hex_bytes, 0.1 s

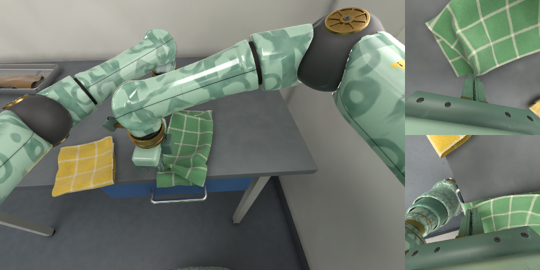R -110 419 229, 0 100 0, 4 0 100, 3. L -102 428 436, 0 100 0, -67 0 -74, 2. Base. Head 0 52. Camera 1323, 0 79 61, 100 0 0

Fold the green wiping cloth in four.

800800800800800800F20800800800800800800FFF800800800800800
